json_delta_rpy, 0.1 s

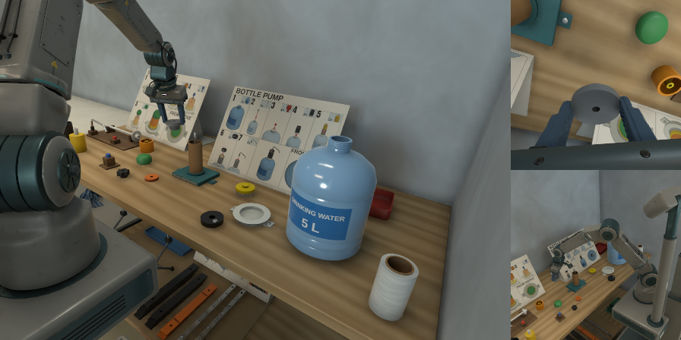R 583 288 156, 27 12 -96, -43 90 -1, 53. Base. Camera -71 -474 429, 76 49 -42, 56 -83 5

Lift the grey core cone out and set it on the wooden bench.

{"arm": {"position": {"x": 0.4, "y": 1.5, "z": -21.8}, "rotation": {"roll": 0.3, "pitch": -0.4, "yaw": 0.6}, "grip": 0.40}}
